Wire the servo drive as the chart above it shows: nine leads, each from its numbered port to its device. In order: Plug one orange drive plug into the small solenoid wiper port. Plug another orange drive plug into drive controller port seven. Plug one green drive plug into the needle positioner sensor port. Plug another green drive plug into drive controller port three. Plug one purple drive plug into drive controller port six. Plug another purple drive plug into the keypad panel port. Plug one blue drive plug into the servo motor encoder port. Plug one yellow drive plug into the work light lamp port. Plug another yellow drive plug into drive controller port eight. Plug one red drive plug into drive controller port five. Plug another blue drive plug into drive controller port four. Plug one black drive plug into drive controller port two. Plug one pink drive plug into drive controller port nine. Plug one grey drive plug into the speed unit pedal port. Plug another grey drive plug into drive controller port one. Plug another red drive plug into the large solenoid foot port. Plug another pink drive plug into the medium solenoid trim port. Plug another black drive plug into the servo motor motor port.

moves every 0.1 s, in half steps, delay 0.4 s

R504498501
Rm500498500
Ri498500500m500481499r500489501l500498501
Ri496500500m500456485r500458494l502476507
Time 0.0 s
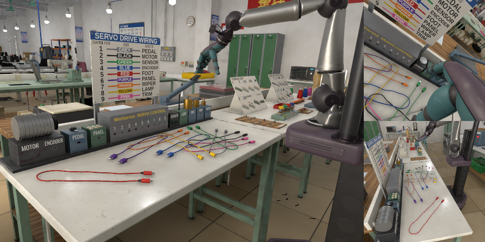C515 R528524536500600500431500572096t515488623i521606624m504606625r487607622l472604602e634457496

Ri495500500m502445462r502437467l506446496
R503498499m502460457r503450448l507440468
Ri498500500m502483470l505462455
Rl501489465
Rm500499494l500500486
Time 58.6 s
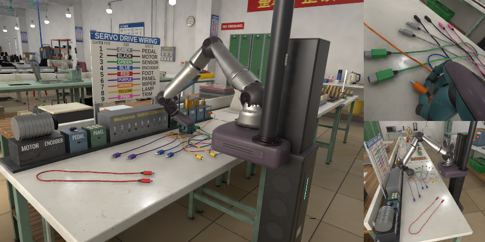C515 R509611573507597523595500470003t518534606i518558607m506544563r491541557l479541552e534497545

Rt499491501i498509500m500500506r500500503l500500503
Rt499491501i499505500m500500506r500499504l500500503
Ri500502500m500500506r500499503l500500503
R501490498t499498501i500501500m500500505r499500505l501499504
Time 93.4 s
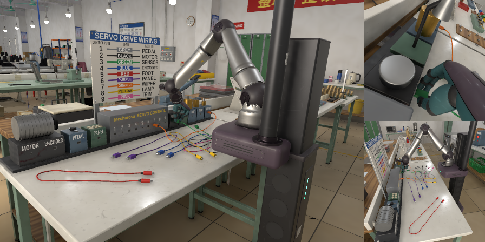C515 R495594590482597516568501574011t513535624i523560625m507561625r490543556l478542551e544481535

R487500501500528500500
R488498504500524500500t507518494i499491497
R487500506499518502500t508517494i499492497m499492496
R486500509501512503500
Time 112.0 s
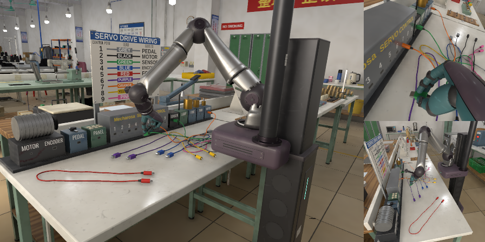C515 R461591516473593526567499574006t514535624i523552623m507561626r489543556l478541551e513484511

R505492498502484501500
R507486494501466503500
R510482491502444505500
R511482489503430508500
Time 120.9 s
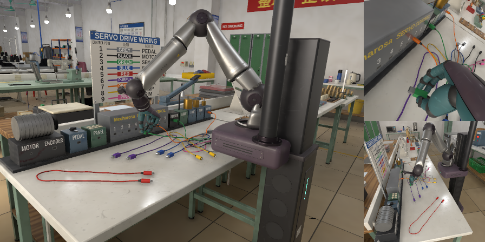C515 R461590515485598512560500580010t515534623i524559625m506560624r490543556l478542551e515479501

hold
hold
hold
hold
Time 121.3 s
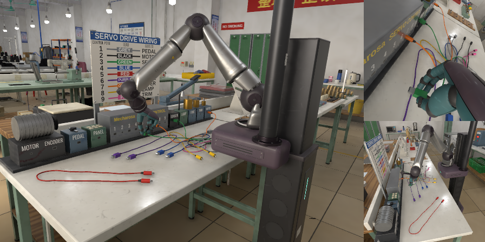C515 R460591516486598513567499574011t514534624i524559625m506561625r490543556l478542551e513481502

hold
R480504522502500501500
R457508543503502503500
R437514561505502504500
R434514564507502505500
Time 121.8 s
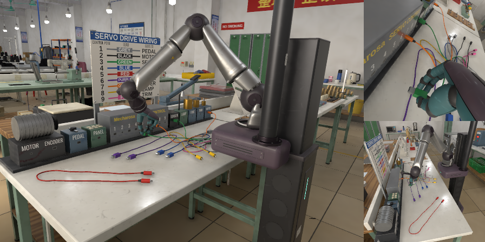C515 R460591515486598513567499574011t514534624i524559625m506560625r490543556l478542551e513481502

R444510553
R459504538t503521492i498489496m499489495
R475500525t503518494i498490497m499491496
R485498516
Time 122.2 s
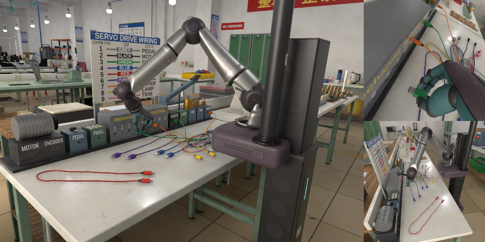C515 R453593522485598515568499574011t514534624i524559625m506560625r490543556l478542551e510484504

R491498512
R493498508
R493498508
R493498508t504517494i499491496m500491496
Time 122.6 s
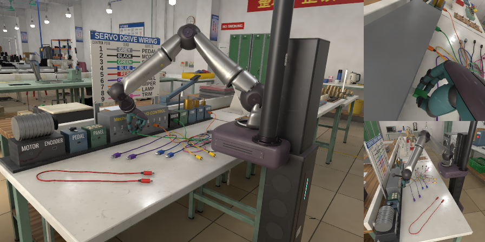C515 R446594529484597517568498573011t514534624i524559625m505560625r490543556l478542551e505490506

R493498506t504519493i498490496m500490495
Rt505522492i498489496m500489495
Rt505525490i498487495m500487494
Rt506526489
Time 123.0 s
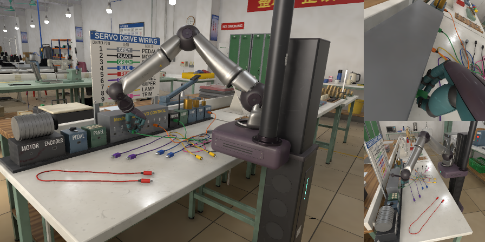C515 R444594530484597517568498573011t513534624i523559625m505560625r490543556l478542551e505491506

Ri498486494
hold
R497498503501506503500t507533484i497482492m499483491
R494498504501518503500t507535482m499482490
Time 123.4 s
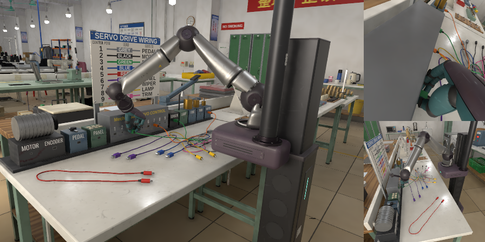C515 R444594530484597517568498573010t513534624i523559625m506560625r490543556l478542551e505491506

R491498505501524503500i496482492
R489498506499526502500t508534482
R486498507500520500500t509533484m494481490
R487498510500514500500t511532484
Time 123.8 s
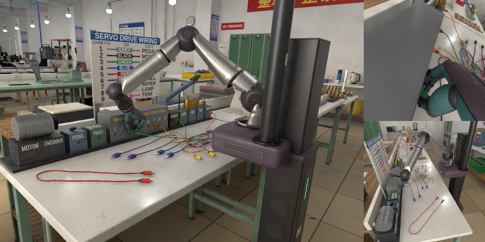C515 R444594530484597517569498572010t514535624i524558625m508560624r490543556l478542551e504492506

R487500510501508503500t513531485
R488500513
R489500511501502503500t515532484m500481490
R491500512
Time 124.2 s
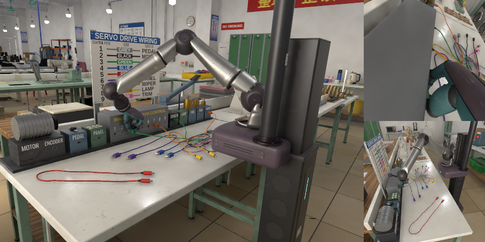C515 R443594531487597519579498562009t509536623i521559625m506561625r490543556l478542551e502496507

Rt515533483
Rt516534482i499481491
hold
hold
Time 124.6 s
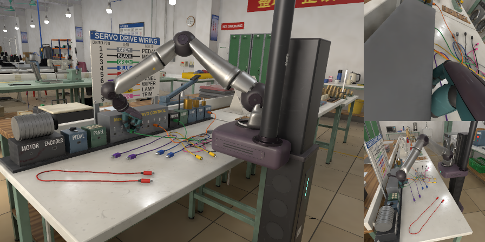C515 R442594531487597520580498560009t509535623i521559625m503561624r490543556l478542551e501497507

hold
R500500504501494503500
R504500501499484502500
R506498500499478502500
R507498499500476500500
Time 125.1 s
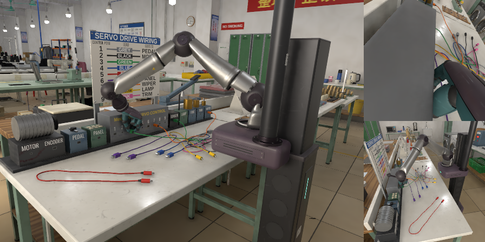C515 R441594532487597520580498561010t509535623i519558624m502561624r490543556l478542551e501497507

R507498499500482500500t515536481m503484492
hold
hold
hold
